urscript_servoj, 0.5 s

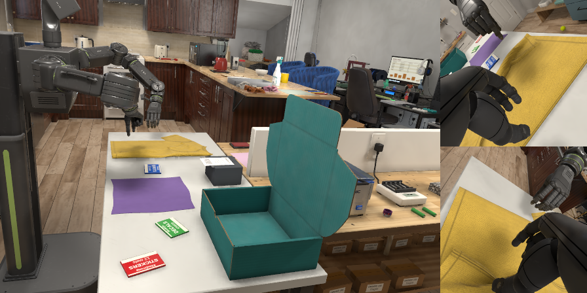R joints 90 49 -107 139 -121 46 -148, 343 -43 886, 0 0 -100, 37 93 0, 32, tips 12 9 105, 13 72 106, 5 37 62, -8 34 56, -17 33 50. L joints 105 50 -132 99 -29 49 85, 443 167 857, -3 -12 -99, 25 96 -12, 27, tips 11 -19 105, 19 -59 105, 2 -59 105, -11 -59 102, -23 -60 92. Torso joints 671. Base. Camera 296 -1446 1302, 29 90 -31, 96 -27 9
servoj([1.5788, 0.8498, -1.8602, 2.4220, -2.1183, 0.8058, -2.5864]) # right
rq_move(153) # right
set_thumb([0.012, 0.009, 0.105]) # right
set_index([0.013, 0.072, 0.106]) # right
set_middle([0.005, 0.037, 0.062]) # right
set_ring([-0.008, 0.034, 0.056]) # right
set_little([-0.017, 0.033, 0.050]) # right
servoj([1.8399, 0.8660, -2.3097, 1.7269, -0.5147, 0.8475, 1.4835]) # left
rq_move(169) # left
set_thumb([0.011, -0.019, 0.105]) # left
set_index([0.019, -0.059, 0.105]) # left
set_middle([0.002, -0.059, 0.105]) # left
set_ring([-0.011, -0.059, 0.102]) # left
set_little([-0.023, -0.060, 0.092]) # left
set_torso([0.671])
set_base([0.000, 0.000, 0.0000])

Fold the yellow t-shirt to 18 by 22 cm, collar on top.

servoj([1.4587, 0.4805, -1.8513, 2.3296, -2.2426, 0.8399, -2.5185]) # right
rq_move(186) # right
set_thumb([0.013, 0.017, 0.104]) # right
set_index([0.013, 0.062, 0.105]) # right
set_middle([0.005, 0.037, 0.063]) # right
set_ring([-0.008, 0.034, 0.055]) # right
set_little([-0.018, 0.033, 0.050]) # right
servoj([1.6986, 0.7426, -2.1682, 1.3307, -0.5509, 1.1275, 1.3592]) # left
rq_move(171) # left
set_thumb([0.011, -0.020, 0.105]) # left
set_index([0.018, -0.059, 0.106]) # left
set_middle([0.003, -0.059, 0.105]) # left
set_base([0.000, 0.000, 0.0001])
